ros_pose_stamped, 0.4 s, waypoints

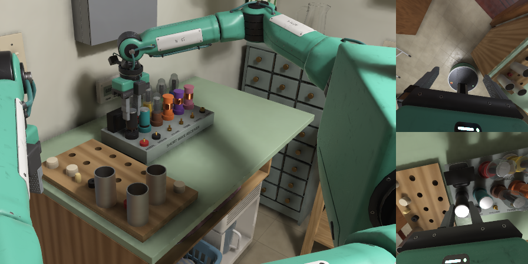R 627 -477 1030, 1 0 -100, -47 -88 0, 33. L 622 135 1165, 0 0 -100, 0 -100 0, 110. Base. Camera 310 555 1572, 9 -87 -49, -99 -14 6
right_pose: {position: {x: 0.6272, y: -0.4766, z: 1.0304}, orientation: {x: -0.971, y: 0.241, z: -0.002, w: 0.002}}
right_gripper: {position: 0.0334}
left_pose: {position: {x: 0.6224, y: 0.1352, z: 1.1649}, orientation: {x: -1.000, y: 0.000, z: 0.001, w: 0.001}}
left_gripper: {position: 0.1100}
base: {forward: 0.0000, left: 0.0000, turn_left: 0.000}

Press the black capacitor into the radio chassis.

right_pose: {position: {x: 0.6290, y: -0.4769, z: 1.0265}, orientation: {x: -0.971, y: 0.240, z: -0.003, w: -0.001}}
right_gripper: {position: 0.0004}
left_pose: {position: {x: 0.6224, y: 0.1353, z: 1.1648}, orientation: {x: -1.000, y: 0.000, z: 0.000, w: 0.000}}
base: {forward: -0.0004, left: -0.0003, turn_left: 0.000}
